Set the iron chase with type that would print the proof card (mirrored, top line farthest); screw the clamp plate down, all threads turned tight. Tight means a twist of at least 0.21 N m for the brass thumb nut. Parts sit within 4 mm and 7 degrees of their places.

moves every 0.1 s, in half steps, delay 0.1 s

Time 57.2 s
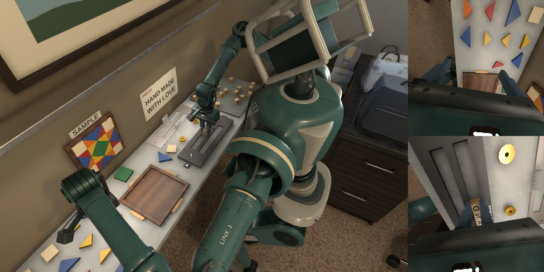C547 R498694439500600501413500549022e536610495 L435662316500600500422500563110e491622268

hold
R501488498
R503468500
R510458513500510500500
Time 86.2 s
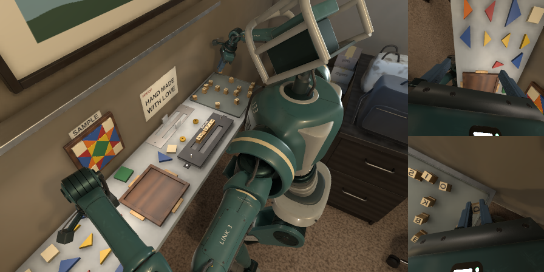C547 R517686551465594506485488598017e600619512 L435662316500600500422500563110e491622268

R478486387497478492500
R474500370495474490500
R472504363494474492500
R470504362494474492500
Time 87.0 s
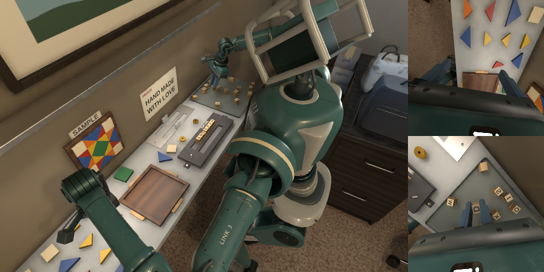C547 R506683500476597490450497587017e592614513 L435662316500600500422500563110e491622268

R472504360493474496500
R472504360493472496500
R472504363490472497500e405484485
R472504363490474497500
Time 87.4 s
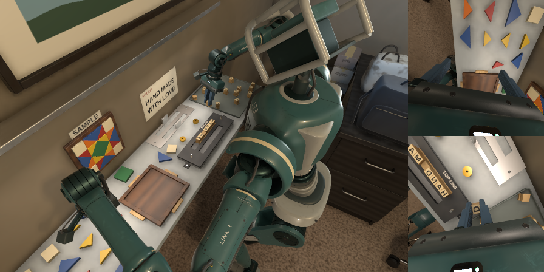C547 R500683470483597481434503575017e575612512 L435662316500600500422500563110e491622268

R470502362490474499500
R469502361490474499500
R469502366490476499500
R470502388490478499500e414508453
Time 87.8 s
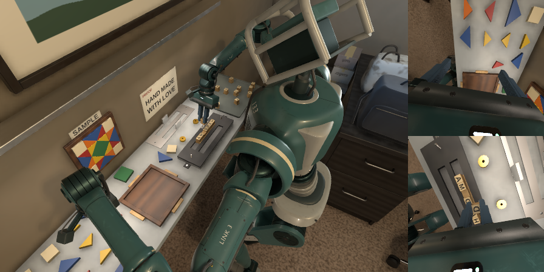C547 R494684440489595472421509561017e552610505 L435662316500600500422500563110e491622268

R472500413492482501500e433504456
R478498442493490502500
R488500468
R493500489499498502500
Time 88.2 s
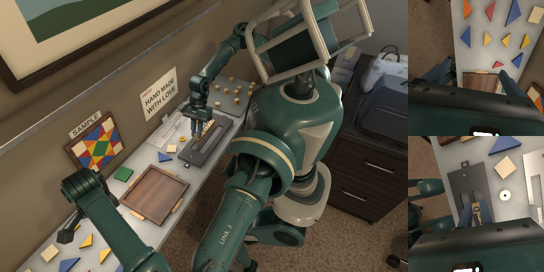C547 R488684421494594465414513549017e537612496 L435662316500600500422500563110e491622268

R497500497
hold
hold
hold
R498514499501500498500
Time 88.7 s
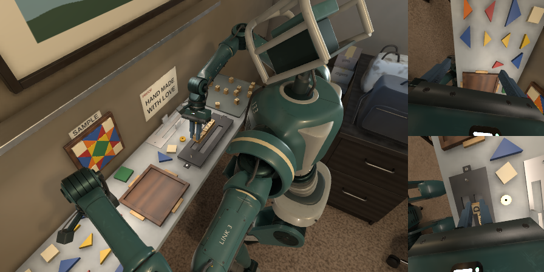C547 R487684419493593465413512548017e535612495 L435662316500600500422500563110e491622268

R498528499
R498530499
R499524502
R500518503
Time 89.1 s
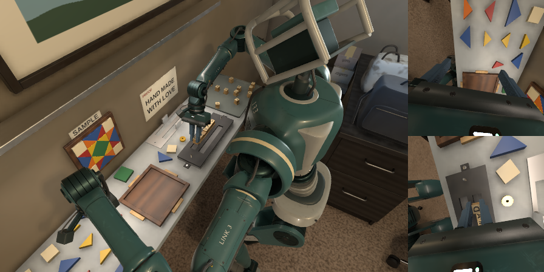C547 R487689419494594465414513549017e534614494 L435662316500600500422500563110e491622268

R502512501
R499506502
R495504503502500501500
R497506503505500507500
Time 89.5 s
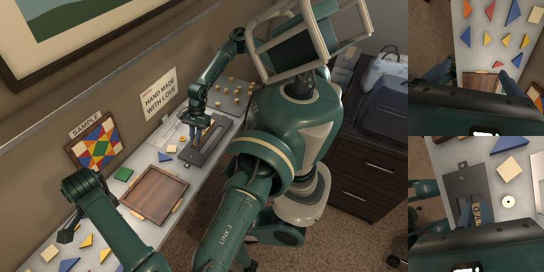C547 R487692419494594465414513549017e534616494 L435662316500600500422500563110e491622268

R502508504508500512500
R502508504508500515500
R503508503507500514500
hold
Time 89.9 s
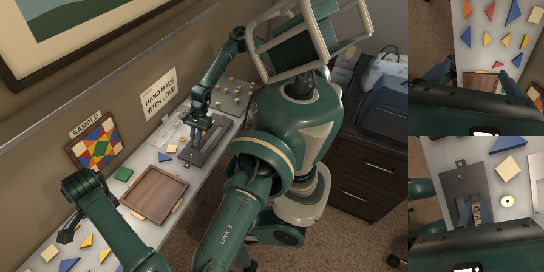C547 R487693420486594470413503549017e534614494 L435662316500600500422500563110e491622268

hold
R502500501502500501500
R502500501502500501500
hold
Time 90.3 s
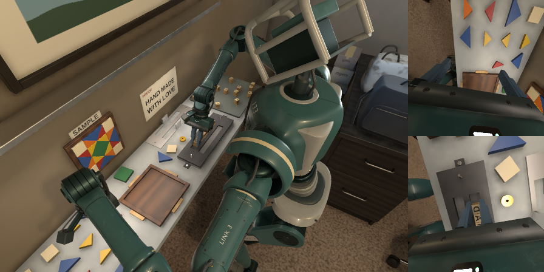C547 R488693420484594471413500549017e534614494 L435662316500600500422500563110e491622268

R500502500501500498510
R500502500501500498509
hold
R500500500
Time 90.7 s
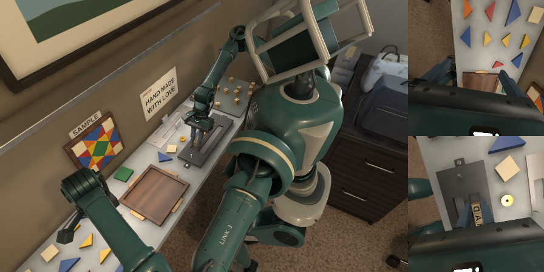C547 R488694420484595472413500549025e534614494 L435662316500600500422500563110e491622268

R500496500
R500478500
R505462504
R519460527501500498500e530468517
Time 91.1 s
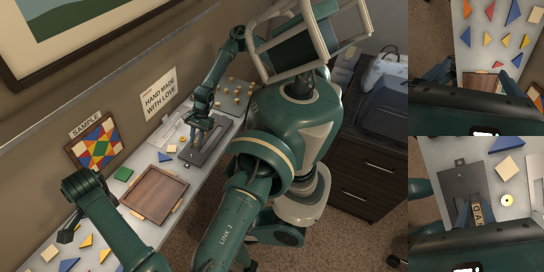C547 R488692420484595472413500549026e534613494 L435662316500600500422500563110e491622268

R537470552504498498500
R555484581507498498500
R568496600508498497500
R572500606510498495500
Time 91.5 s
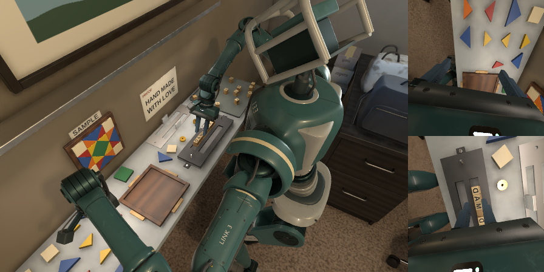C547 R495685430485595474412499548026e545608501 L435662316500600500422500563110e491622268

R575502609510498495500e618498543
R575502609510498495500
R575502609510498495500
R575504609509498492500
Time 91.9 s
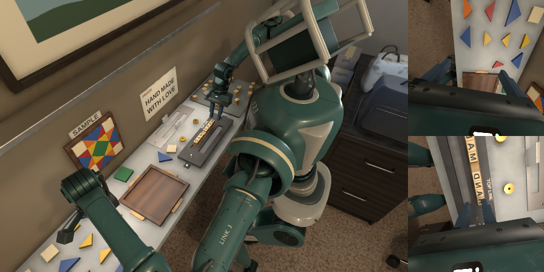C547 R511685453488597480412499547026e571608511 L435662316500600500422500563110e491622268

R575502609509498492500
R575502609511498493500
R575502609510498495500
R576502612510498495500
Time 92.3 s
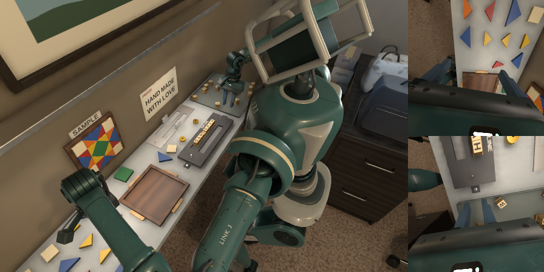C547 R527686476492599486411499546026e599615512 L435662316500600500422500563110e491622268

R576502612511498493500
R577502610511498493500
R576502612511500493500
R577504610511500493500
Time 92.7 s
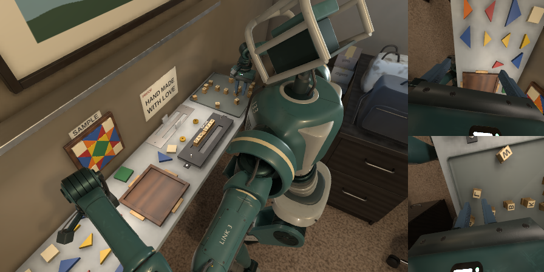C547 R543686498495600492410499544026e620624505 L435662316500600500422500563110e491622268

R574508608509498492500
R564510594508498494500
R553512577507498495500e517512486
R537512552505500497500e511512491
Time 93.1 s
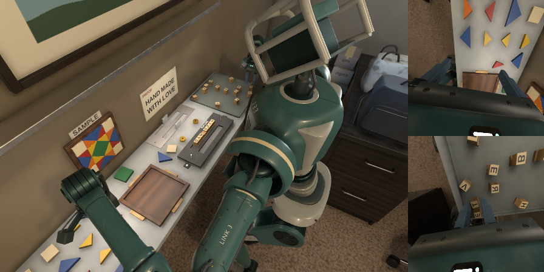C547 R558687520499600497410500543026e630628499 L435662316500600500422500563110e491622268

R521508531504500498500
R508504515
hold
hold
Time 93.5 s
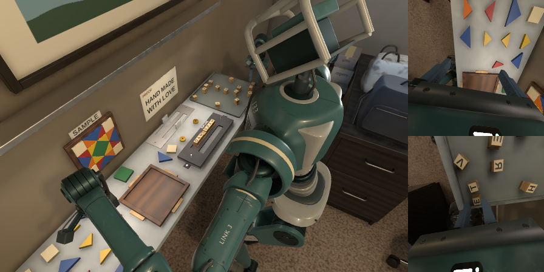C547 R563689528500600500410500543026e631630497 L435662316500600500422500563110e491622268

R500500500
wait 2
R498512499500498500500
R497524495
R498530496500498500500
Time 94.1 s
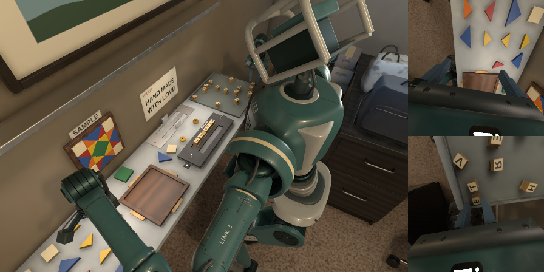C547 R563690528500600500409500542026e631629497 L435662316500600500422500563110e491622268

R498528499
R500520500
R500512500500500500483
R500506500
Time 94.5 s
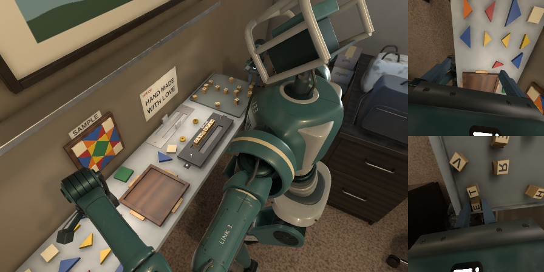C547 R563696527500600500409500541026e630629498 L435662316500600500422500563110e491622268

hold
hold
R500500500
R500490500
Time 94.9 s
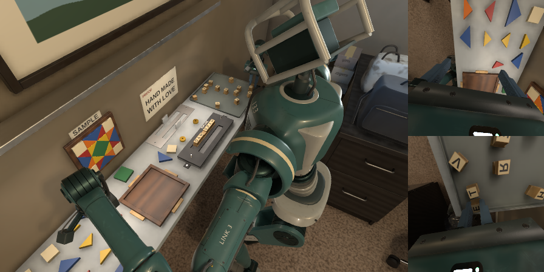C547 R563696527500600500409500541017e630629498 L435662316500600500422500563110e491622268

R500478500
R500464500
R498454496
R486452480
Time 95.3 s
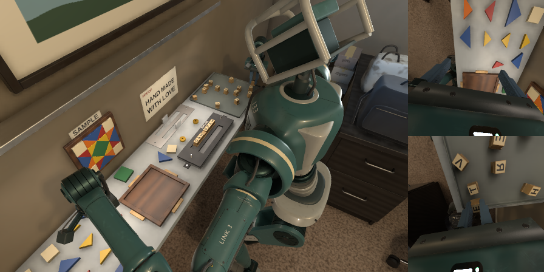C547 R562689527500600500409500541017e631629497 L435662316500600500422500563110e491622268

R471456460500502497500
R449472430498502496500
R433488406
R425498391497502497500
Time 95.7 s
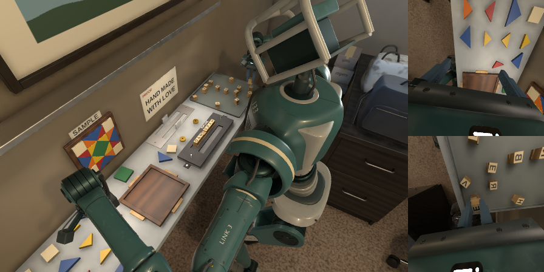C547 R555683516502600500409502542017e628627500 L435662316500600500422500563110e491622268

R421502386
R420504387497502497500e400458543 Le500502500
R419504386497504497500e380452539
R419504386e363448528
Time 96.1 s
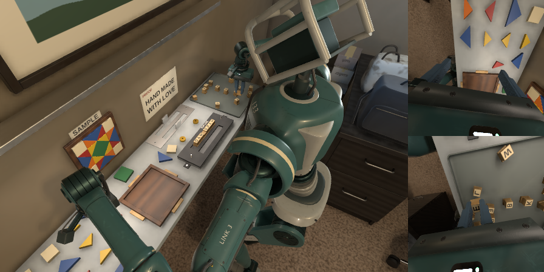C547 R538683492504600499410504544017e611620509 L435662316500600500422500563110e491622268

R421506383497502497500
R420504384497502497500
R418504383496504499500
R418504383496504499500e347478467
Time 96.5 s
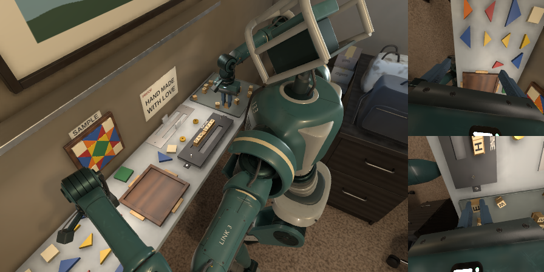C547 R519684465507600498411507546017e572609511 L435662316500600500422500563110e491622268

R418504383
R417504385497502497500
R420504384
R418502383497502497500
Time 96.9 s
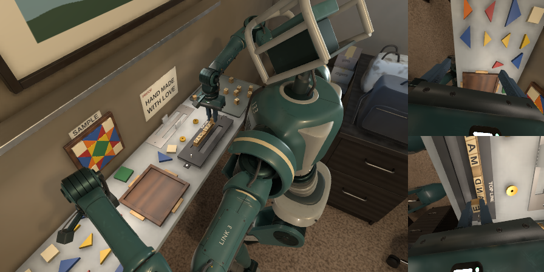C547 R504685444509599496412510547017e548608503 L435662316500600500422500563110e491622268

R421502386496504499500e396506412
R432502400
R448502422497502500500
R466502447
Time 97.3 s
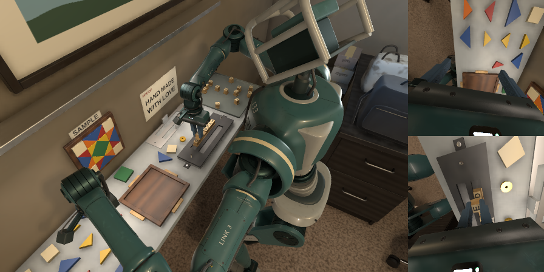C547 R489685422511599495413512549017e526609485 L435662316500600500422500563110e491622268

R481500470
R489498488
R495500496
hold
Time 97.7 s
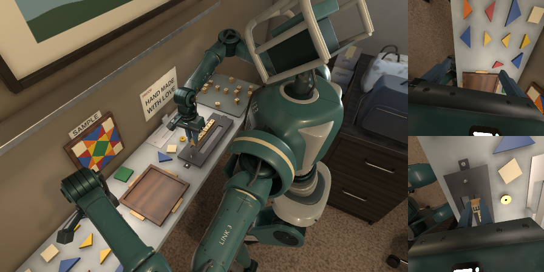C547 R486685416511599494414512549017e521611478 L435662316500600500422500563110e491622268

R498500499
hold
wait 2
R500514503
R502528504503500500500
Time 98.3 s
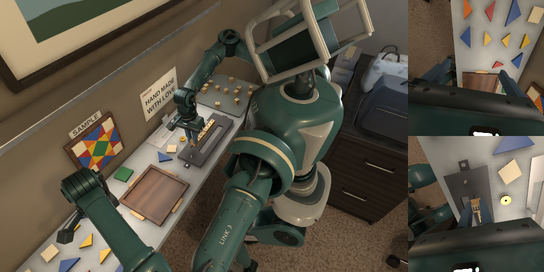C547 R485686416511599494414512549017e520611478 L435662316500600500422500563110e491622268

R502530504
R502524504
R500518503
R500512503
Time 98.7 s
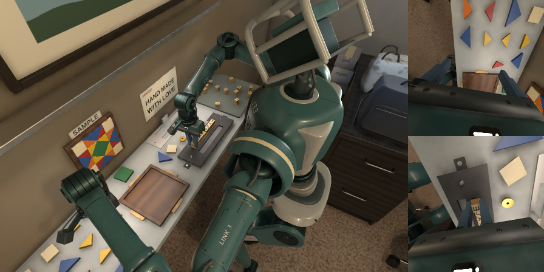C547 R486692417511599495414512549017e520614478 L435662316500600500422500563110e491622268

R497506503
R495504503
R496506502503502505500
R500508500505500512500
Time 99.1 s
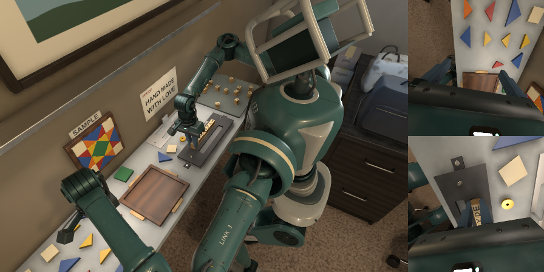C547 R485693417511599495414512549017e520614478 L435662316500600500422500563110e491622268

R501508498508500515500
R501508498508500515500
hold
R502504501
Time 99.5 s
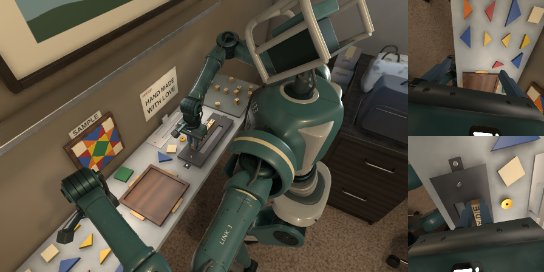C547 R486694417500600501413500549017e519612477 L435662316500600500422500563110e491622268

hold
hold
R502504501500500500510
R502504501500500500509
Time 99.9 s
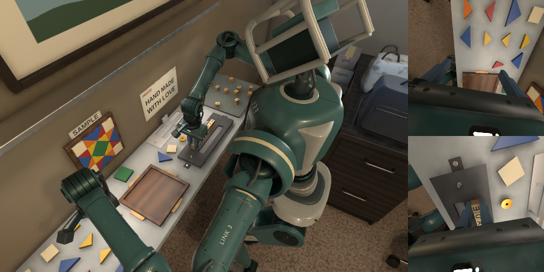C547 R486694417500600501413500549018e520612477 L435662316500600500422500563110e491622268

hold
hold
R501488498
R501470498
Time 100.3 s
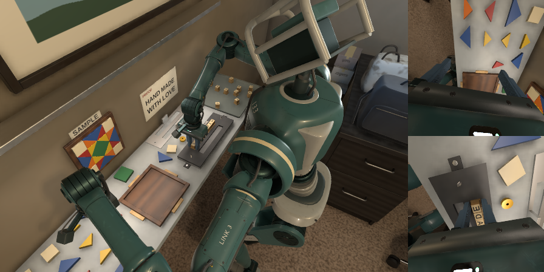C547 R486695417500600501413500549026e520612477 L435662316500600500422500563110e491622268

R505458515500508500500
R515462541500520500500
R527474573500534500500
R538486601500544500500e571478574
